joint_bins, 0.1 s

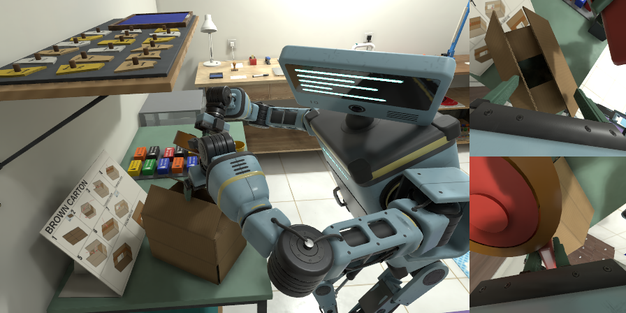R joints 92 53 -39 111 -82 78 115, 519 -186 299, 30 67 -68, -77 -24 -58, 22. L joints 121 21 -76 93 -86 77 2, 529 -23 271, 15 -44 -88, -94 -33 0, 110. Torso joints 408. Base. Camera 528 688 802, -10 -85 -51, -99 14 -4

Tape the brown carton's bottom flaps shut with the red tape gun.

123 121 131 114 128 113 135 0 123 129 126 130 124 124 128 255 128 128 128 128
